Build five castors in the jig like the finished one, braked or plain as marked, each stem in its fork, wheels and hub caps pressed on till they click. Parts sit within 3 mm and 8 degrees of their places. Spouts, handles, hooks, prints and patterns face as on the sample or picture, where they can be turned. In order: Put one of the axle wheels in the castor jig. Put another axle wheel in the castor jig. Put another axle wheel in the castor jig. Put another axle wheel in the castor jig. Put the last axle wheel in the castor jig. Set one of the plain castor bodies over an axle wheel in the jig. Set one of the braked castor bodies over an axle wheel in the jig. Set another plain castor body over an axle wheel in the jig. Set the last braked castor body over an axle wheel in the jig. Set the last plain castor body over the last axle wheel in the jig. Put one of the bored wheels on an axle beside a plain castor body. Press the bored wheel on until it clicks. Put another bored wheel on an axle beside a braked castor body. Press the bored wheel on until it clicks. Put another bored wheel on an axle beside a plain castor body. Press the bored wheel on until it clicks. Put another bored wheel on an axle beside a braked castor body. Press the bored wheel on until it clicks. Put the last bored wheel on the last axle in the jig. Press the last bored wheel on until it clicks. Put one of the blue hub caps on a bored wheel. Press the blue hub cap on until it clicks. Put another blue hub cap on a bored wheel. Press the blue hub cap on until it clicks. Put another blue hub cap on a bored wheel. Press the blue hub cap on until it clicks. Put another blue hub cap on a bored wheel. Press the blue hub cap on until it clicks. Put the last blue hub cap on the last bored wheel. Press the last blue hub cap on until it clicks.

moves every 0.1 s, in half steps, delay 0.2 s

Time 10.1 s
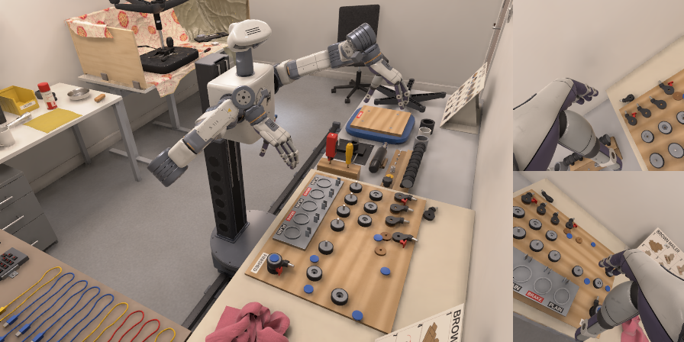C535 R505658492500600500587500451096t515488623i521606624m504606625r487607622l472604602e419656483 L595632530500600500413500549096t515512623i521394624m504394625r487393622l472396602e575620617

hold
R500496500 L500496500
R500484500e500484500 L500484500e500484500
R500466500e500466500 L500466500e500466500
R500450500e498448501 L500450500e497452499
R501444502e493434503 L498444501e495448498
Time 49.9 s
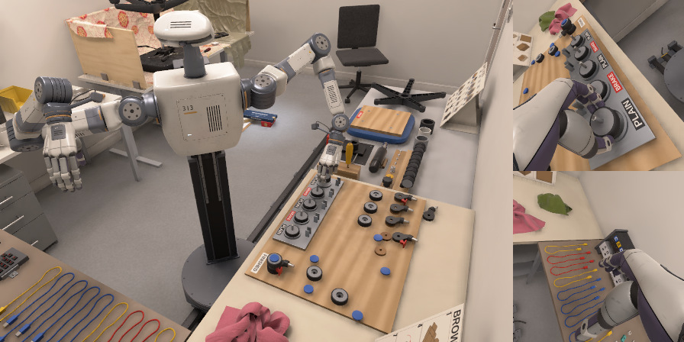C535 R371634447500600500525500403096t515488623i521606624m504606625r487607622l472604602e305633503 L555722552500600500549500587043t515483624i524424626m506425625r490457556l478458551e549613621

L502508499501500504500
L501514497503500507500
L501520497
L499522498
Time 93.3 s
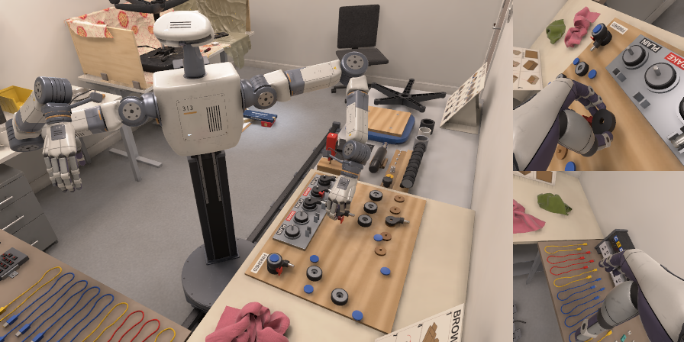C535 R370634447500600500525500403096t515488623i521606624m504606625r487607622l472604602e305632503 L552716491503600499558500582032t516477624i524430625m507431625r490458556l478458551e577619574

L423498523501496504500e475396373
L434498517e463404352
Re499496503 L443502513501498504500e460436368
L454502513e467466408
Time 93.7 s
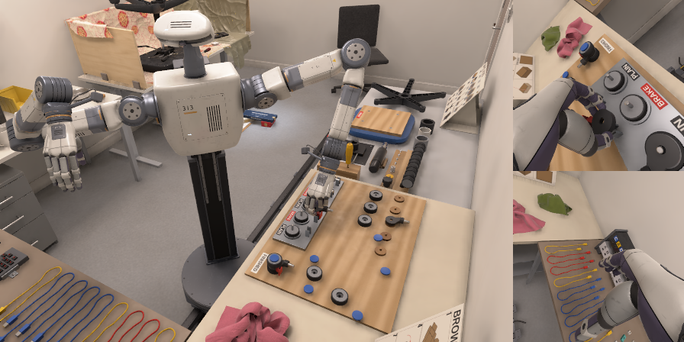C535 R371634447500600500525500403096t515488623i521606624m504606625r487607622l472604602e305632503 L536716496501600500555500583032t516477624i524430625m507431625r490458556l478458551e575603559

L463500514501498502500e478484442
L475500512501498502500e490496474
Le496502491
hold
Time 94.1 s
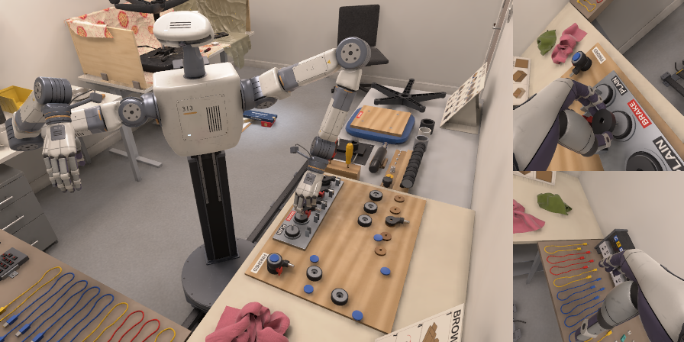C535 R370634447500600500525500403096t515488623i521606624m504606625r487607622l472604602e304632504 L527716499500600500554500584032t516477624i524430625m507431625r490458556l478458551e568593538

hold
hold
L500504500496502500500
L501512502491506499500
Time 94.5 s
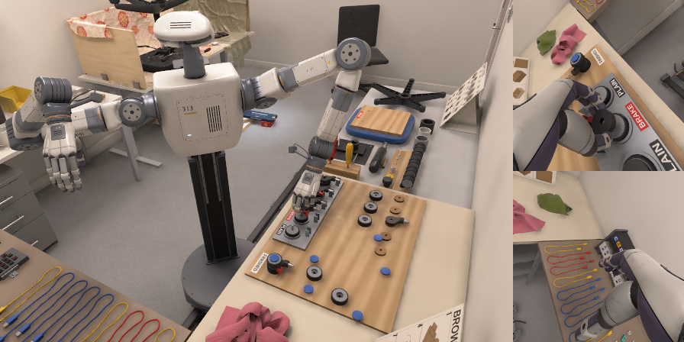C535 R370634447500600500525500403096t515488623i521606624m504606625r487607622l472604602e304632504 L526716499500600500554500584032t516477624i524430625m507431625r490458556l478458551e568593536

L501524502
L503532501
L500532500
L500528500
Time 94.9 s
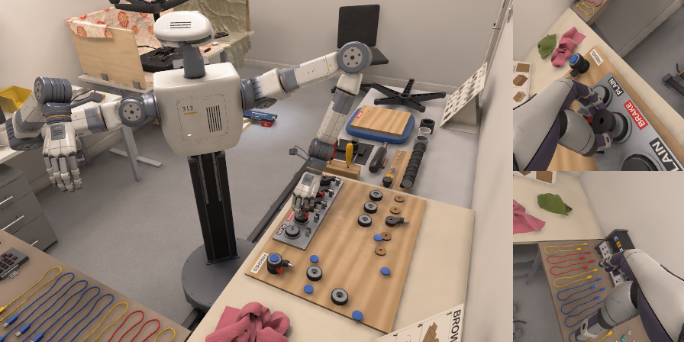C535 R371634447500600500525500403096t515488623i521606624m504606625r487607622l472604602e304632504 L526719499500600496556503583032t516477624i524430625m507431625r490458556l478458551e569596537

L499518498
Lt501485497i499508498m499508497r500499500
Lt500495499i500503499m500503499
L500498500t500501500i500499500m500499500r500501500
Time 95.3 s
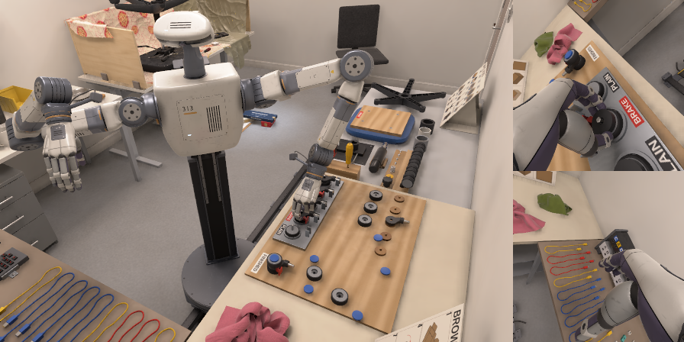C535 R371634447500600500525500403096t515488623i521606624m504606625r487607622l472604602e304632504 L526724499500600497556503583032t516477624i524430625m507431625r490458556l478458551e571602535

Lt500503500i500497500m500497500r500501500
Lt500504500i500495500m500495500
Lt500505500i500494500m500493500r500501504l500502504
Lt500503500i499496500m500495500l500501503
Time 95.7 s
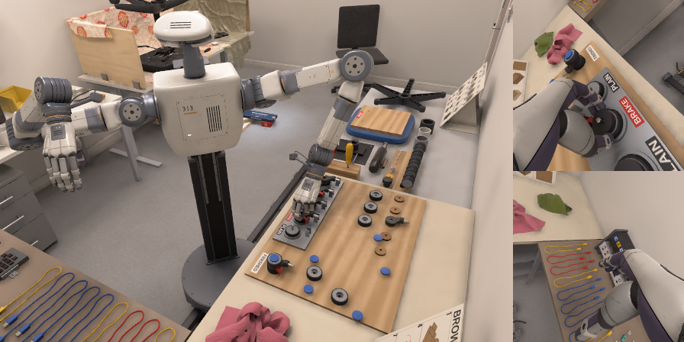C535 R370634447500600500525500403096t515488623i521606624m504606625r487607622l472604602e304632504 L526724499500600497556503583037t516480624i524428625m506428625r490458556l478458551e571602535

Lm500498500r500501507l501502506
Le502504506
Lt499500500r499500504l500500503e513510527
Ll500500502e519518544
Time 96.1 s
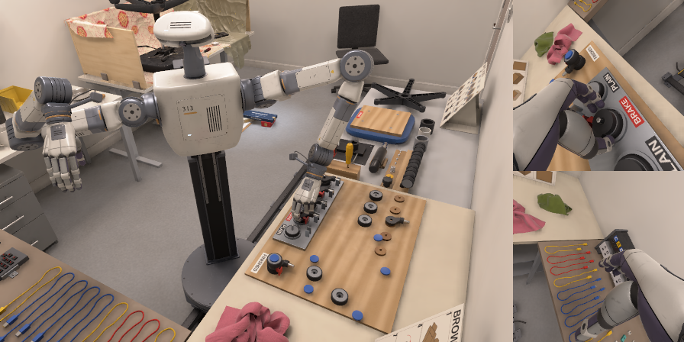C535 R371634447500600500525500403096t515488623i521606624m504606625r487607622l472604602e304632504 L526724499500600497556503583046t516484624i523423625m507423625r491460562l479460556e571602535

Lr500500502l500500502e519522550
L501494502t500501500i500499500m500499500e512512543
L503478501500496500500e501486530
L515464499500492500500e496466534
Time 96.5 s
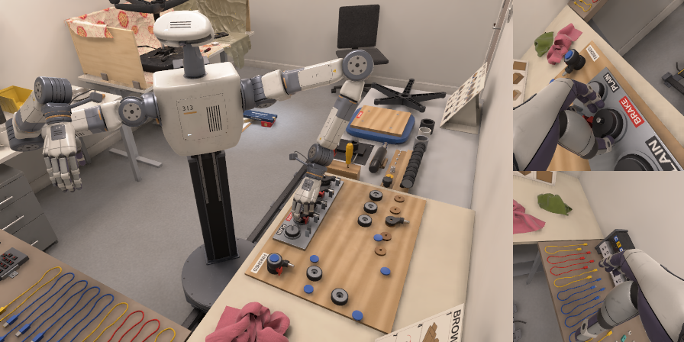C535 R371634447500600500525500403096t515488623i521606624m504606625r487607622l472604602e304632503 L526724499500600497556503583046t515484624i523423625m507423625r490460565l478461559e574605541

L547460495502488499500e498470567
L581468493502484499500
L606486492502484499500
L615500492500486500500
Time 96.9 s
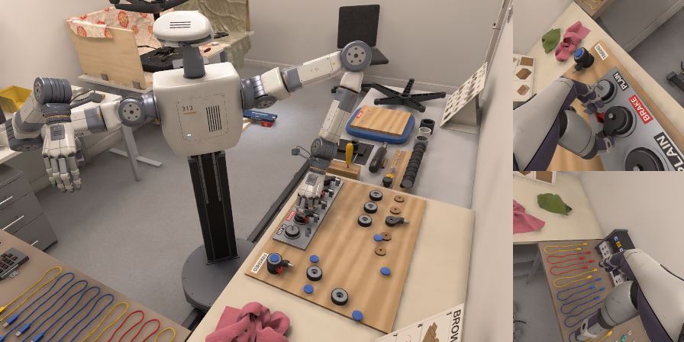C535 R370634447500600500525500403096t515488623i521606624m504606625r487607622l472604602e304632504 L532717498501600497551502586047t515485624i523422625m507422625r490460566l479461559e574601550

L618506489501488502500e506562594
L615504486503488501500e502550561
L616502485502488499500
L617504487501486497500
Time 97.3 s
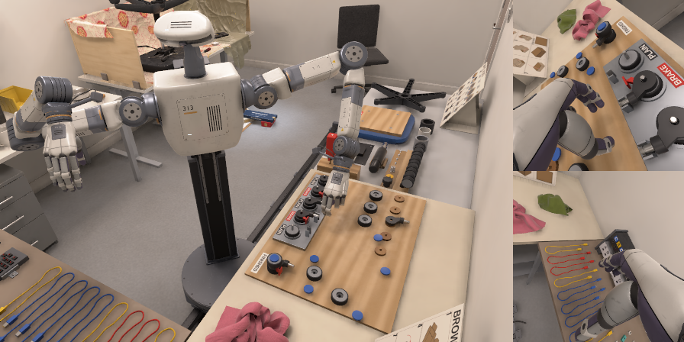C535 R371633447500600500525500403096t515488623i521606624m504606625r487607622l472604602e304632504 L554717497499600498543502590047t515485624i523422625m507422625r490460566l479461559e576610573

L620504488502486499500
L620506490502488499500
L622506488502488499500
L615506488502488499500
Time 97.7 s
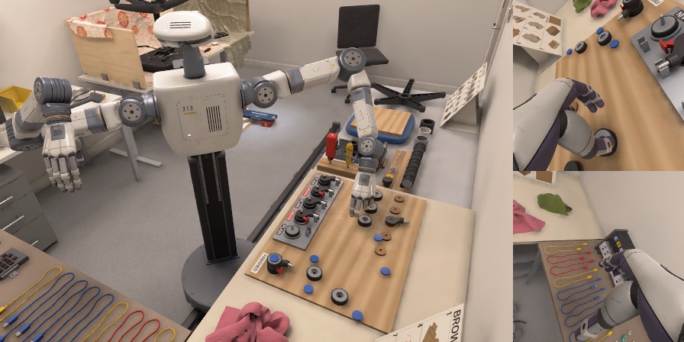C535 R370634447500600500525500403096t515488623i521606624m504606625r487607622l472604602e304632504 L576718495500600499535501594047t515485624i523422625m507422625r490460566l479461559e576617578

L607504489500488500500
L593504492500488500500
L568502493
L541502495501496497500
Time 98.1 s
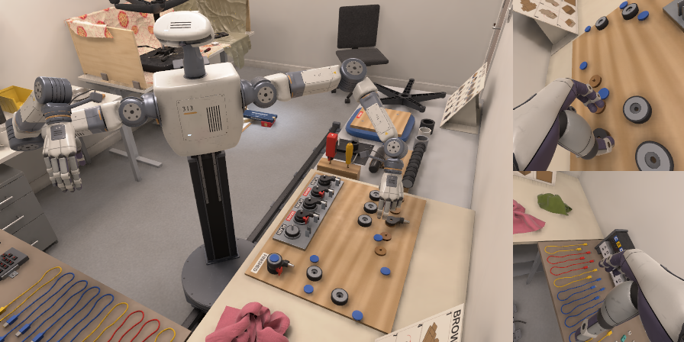C535 R371634447500600500525500403096t515488623i521606624m504606625r487607622l472604602e304632504 L598719493499600500527501596047t515485624i523422625m507422625r490460566l479461559e577626577

L516500498
hold
hold
hold
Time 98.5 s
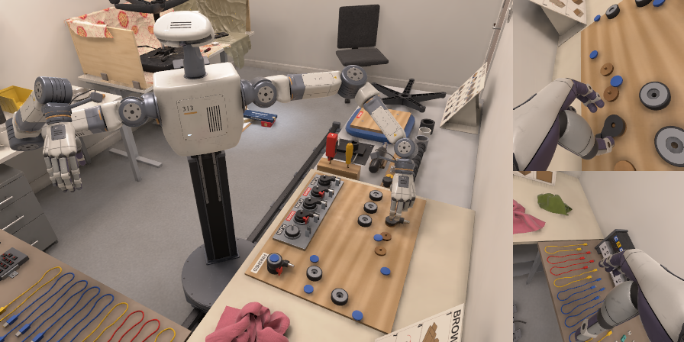C535 R371634447500600500525500403096t515488623i521606624m504606625r487607622l472604602e304632504 L606719492500600500525500597047t515485624i523422625m507422625r490460566l479461559e578632575

L500512500
L500526500
L500540500
L500546500
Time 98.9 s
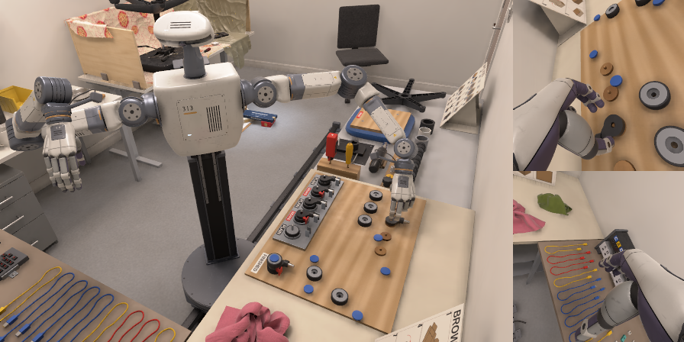C535 R370634447500600500525500403096t515488623i521606624m504606625r487607622l472604602e304632504 L606721492500600500525500597047t515485624i523422625m507422625r490460566l479461559e578632575

L500542500500502500500
L500530500t500495500i500505500m500505500
L500516500
Lt500495500i500505500m500505500
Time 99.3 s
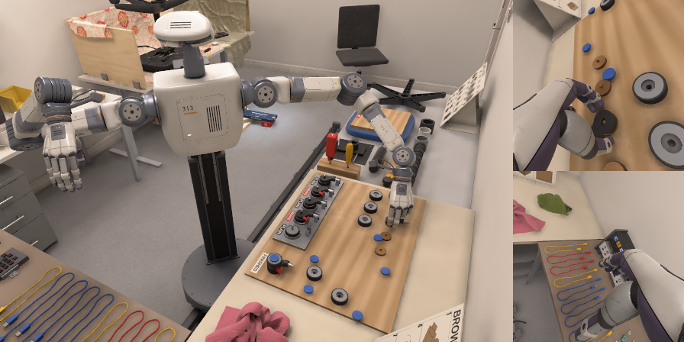C535 R371634447500600500525500403096t515488623i521606624m504606625r487607622l472604602e304632504 L606729492500600500525500597047t515485624i523422625m507422625r490460566l479461559e578639574

L500504500t500496500i500505500m500505500
Lt500496500i500505500m500505500
Lt500496500i501500500m500501500
Lt500494499i500502500m500503499
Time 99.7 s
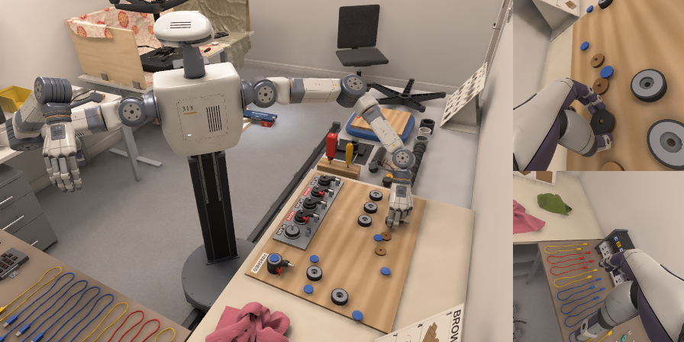C535 R370634447500600500525500403096t515488623i521606624m504606625r487607622l472604602e304632504 L606730492500600500525500597036t515479624i524428625m507428626r490460566l479461559e577640573

Lt501486497i499506499m500506498r500500497l500500498
L500500500t502480495i498510498m499510497l501500497
L500500500r500500497
Lt501480495i499512497m500512496r500500497l501499498
Ll500500498
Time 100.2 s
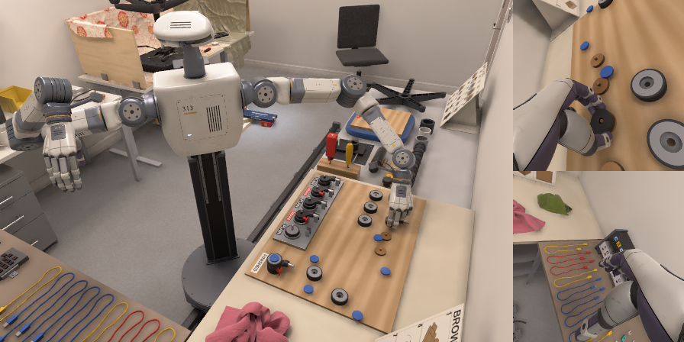C535 R371634447500600500525500403096t515488623i521606624m504606625r487607622l472604602e304632504 L606730492500600500525500597032t515477624i523429626m506430625r490460563l479461557e577641573

Lr500500497l500500498e498512505
Lm499511497r500500497l500500498
Le495520510
Lt502481495i498510498m499510497r500499497l500499498e497522508
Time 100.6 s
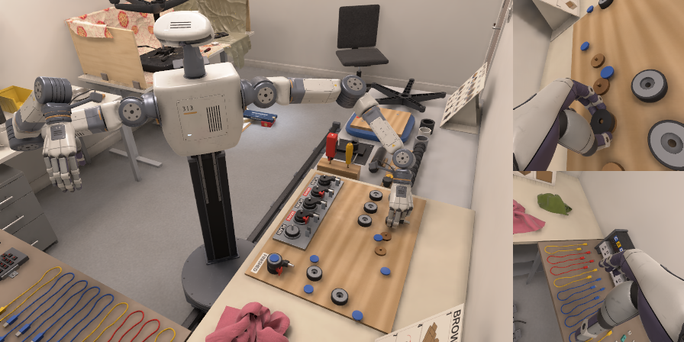C535 R370634447500600500525500403096t515488623i521606624m504606625r487607622l472604602e304632504 L606730492500600500525500597032t515477624i524430625m507430625r490460560l479460555e577641573

Le494526511
L500498500t502483496i499509498m500509497l500499498e494522511
L500484500i499509498r499499499e496500512
L500464500t501484496l500499499e503466507
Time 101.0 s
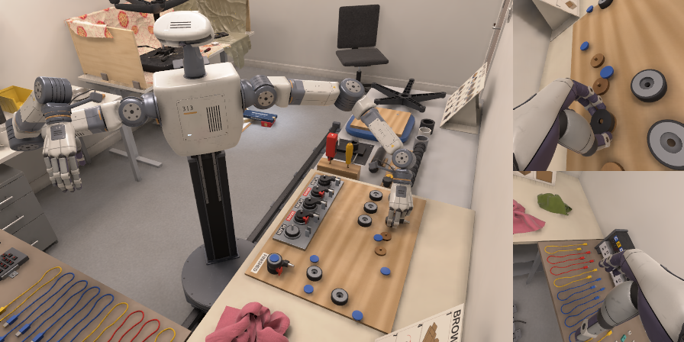C535 R370634447500600500525500403096t515488623i521606624m504606625r487607622l472604602e304632504 L606730492500600500525500597032t515477624i524430626m506430626r491459557l479459552e576645575

L491442499m500508497r499499499e514410492
L474434495500502500500r500499499e515368473
L452442493500502500500i499508498e507358463
L417466489e499388468
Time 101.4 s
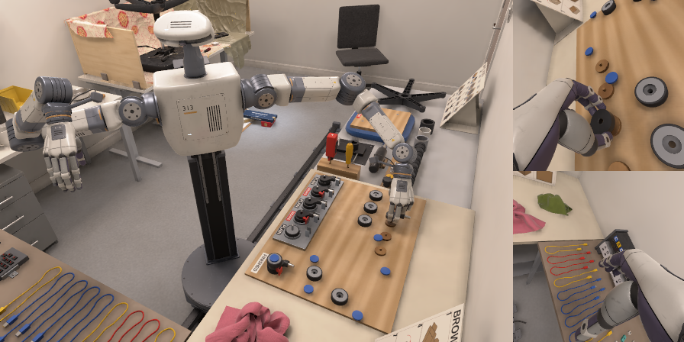C535 R371634447500600500525500403096t515488623i521606624m504606625r487607622l472604602e305632503 L605723492500600500525500597032t515477624i524430625m506430626r490458556l478458551e577639576

L391488490
L378498489
L375500488501502502500t501482496i498509498m500509497
L375500488
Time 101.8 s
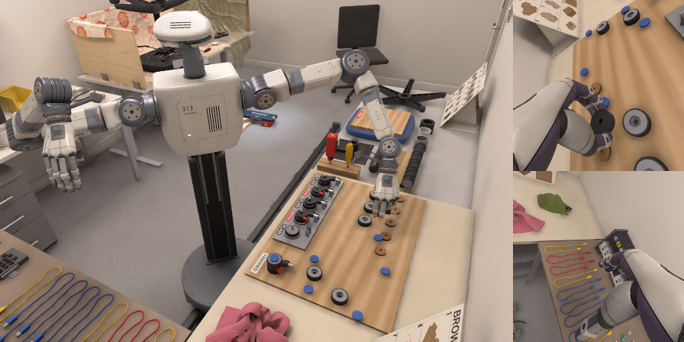C535 R370634447500600500525500403096t515488623i521606624m504606625r487607622l472604602e304632504 L588717490500600500526500597032t515477624i524430625m506430625r490457556l478458551e577617571

L375500486
L375500486498502501500
L377498485
L377498485
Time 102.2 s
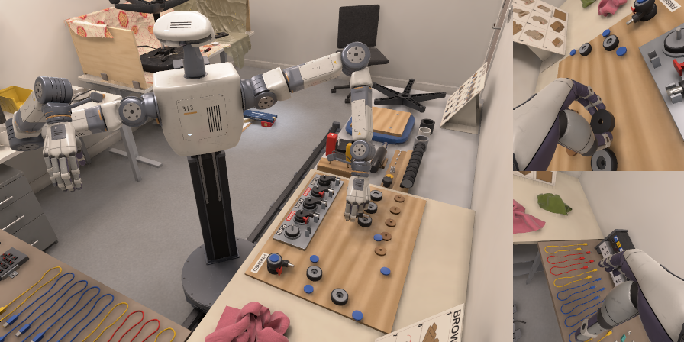C535 R371634447500600500525500403096t515488623i521606624m504606625r487607622l472604602e304632504 L564717487500600501527499596032t515478624i523430625m506430625r490457556l478458551e576607564

L377498485500502500500
L378500484e477480395
L379500486e471488391
L386500488e469496396
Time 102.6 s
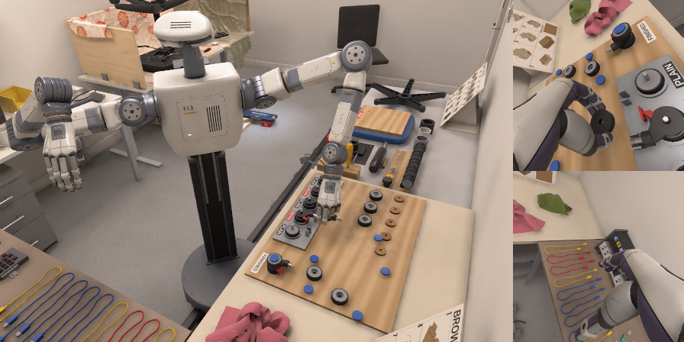C535 R371634447500600500525500403096t515488623i521606624m504606625r487607622l472604602e304632504 L540717484500600500528500596032t515478624i523430625m506430625r490457556l478458551e574601548

L406500489e472504416
L433500493e476504438
L462500495
L485500499501502502500
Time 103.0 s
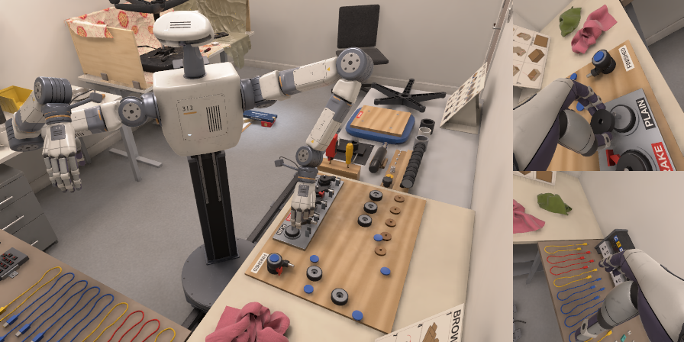C535 R370634447500600500525500403096t515488623i521606624m504606625r487607622l472604602e304632503 L519717482500600500528500596032t515478624i523430625m506430625r490457556l478458551e568599528

hold
hold
hold
hold
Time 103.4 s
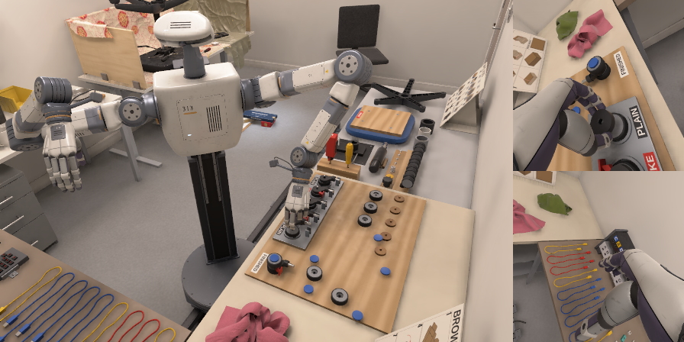C535 R371634447500600500525500403096t515488623i521606624m504606625r487607622l472604602e304632504 L516717482499600501529500596032t515478624i523430625m506430625r490457556l478458551e566600523

hold
L501506497497500497500
L501514497497502497500
L499524498
L499528498
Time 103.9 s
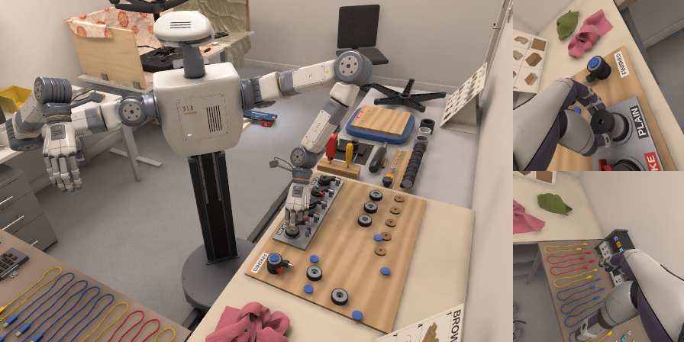C535 R370634447500600500525500403096t515488623i521606624m504606625r487607622l472604602e304632504 L516717481500600499529500596032t515478624i523430625m506430625r490457556l478458551e566600523

L500528500
L500524500t500482496
L500516500499500498500
L500508500t500487497i499507498m500506498
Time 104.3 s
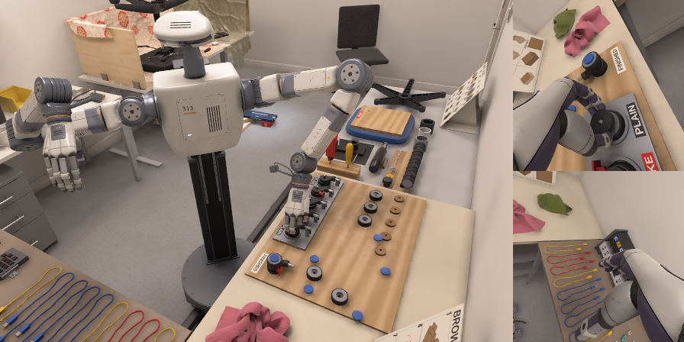C535 R371634447500600500525500403096t515488623i521606624m504606625r487607622l472604602e304632504 L516722481501600499530500595032t515478624i523430625m506431625r490457556l478458551e567606521

Lt500495499i500502499m500502499
L500500500t500501500i500499500m500499500
Lt500503500i500497500m500497500
Lt500504500i500495500m500495500
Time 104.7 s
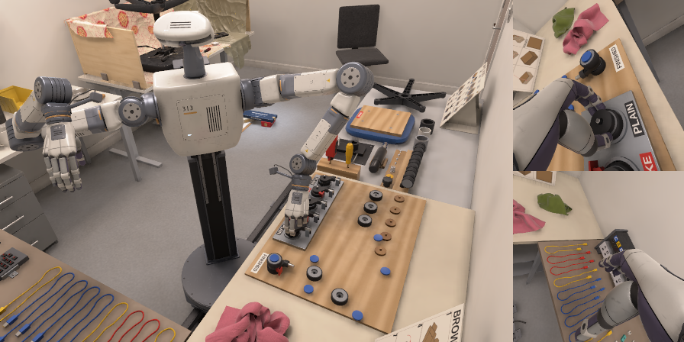C535 R370634447500600500525500403096t515488623i521606624m504606625r487607622l472604602e304632504 L516724481502600499530500595034t515479624i523430625m506430625r490457556l478458551e567608520

Lt500505500i500494500m500493500r500500503l501502502
Lt500503500i500496500m500495500r500501503l501503503
Lt500501500m500498500r500502507l500502505
L500492500t500507500i500493500m500493500r500501504l500501504
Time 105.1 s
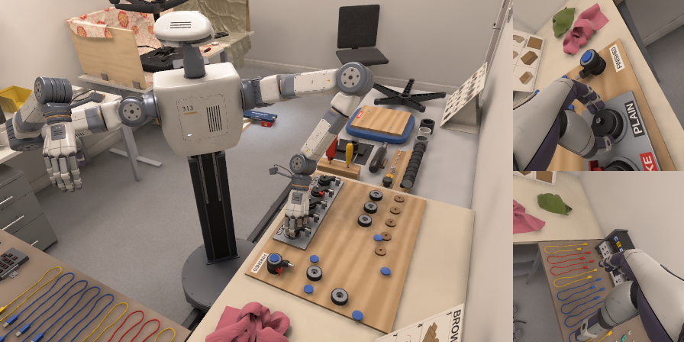C535 R371634447500600500525500403096t515488623i521606624m504606625r487607622l472604602e304632504 L516724481502600499530500595044t515483624i523424625m506424625r490458557l479459552e567608520

L500476500
L500454500t500505500r500500502l501500502e487450511
L498430501e484428525
L506424498r500500502l500500502e489426543
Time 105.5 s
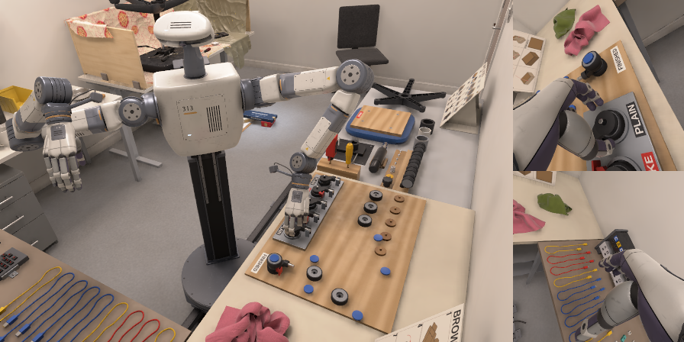C535 R371634447500600500525500403096t515488623i521606624m504606625r487607622l472604602e304632504 L516721481502600499530500595057t515489624i523417625m506417625r490459562l478461557e567606521

L518432491r500500502l500500502e492436552
L527452486
L528476483
L523494487r500501501
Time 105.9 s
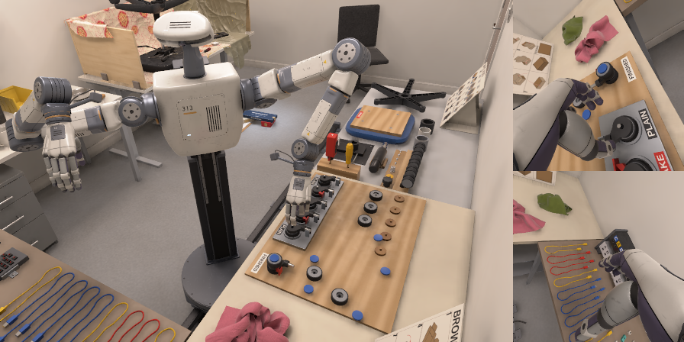C535 R370634447500600500525500403096t515488623i521606624m504606625r487607622l472604602e304632503 L518707480502600499530501595058t515490624i523417625m506416625r490459565l479461559e565593528

hold
hold
hold
L500500500
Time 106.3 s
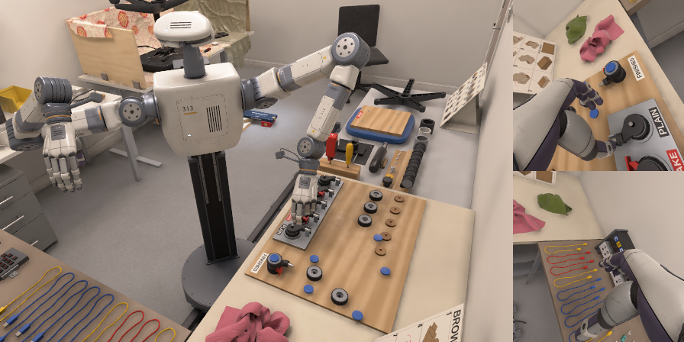C535 R371634447500600500525500403096t515488623i521606624m504606625r487607622l472604602e304632504 L522706478501600499530500595058t515490624i523417625m506416625r490460566l479461559e564590532

L501498497
L505496490496498500500
L512490480491496499500e513510517
L519486471488494496500e521518526
L529480463483492494500e524524536
L537474456480490493500e528532545
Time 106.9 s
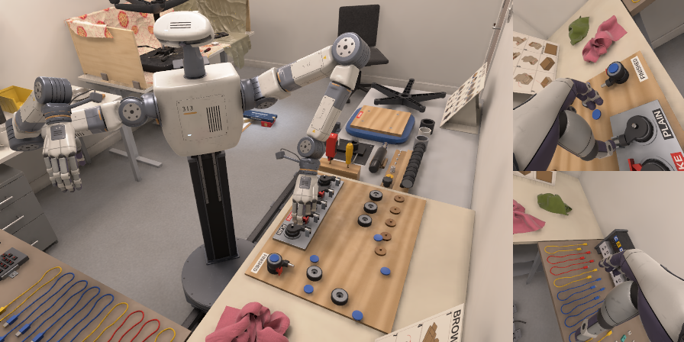C535 R370634447500600500525500403096t515488623i521606624m504606625r487607622l472604602e304632504 L522705476502600497529503596058t515490624i523417625m506416625r490460566l479461559e565590533

L548468452477486491500e531538554
L559462452476482488500e534546562
L570460454475480486500e531554565
L581458460477476485500e532564573
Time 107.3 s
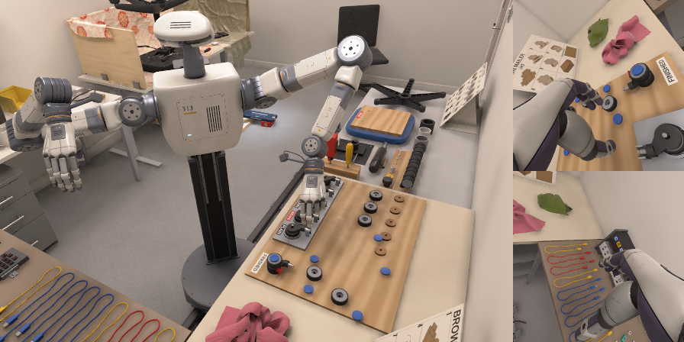C535 R371634447500600500525500403096t515488623i521606624m504606625r487607622l472604602e304632503 L530700468507599484523514596058t515490624i523417625m506416625r490460566l479461559e570596541

L593458469482474486500e528574579
L602460480486470486500e523582581
L605468494491468486500e517590579
L606476509496468489500e510600582
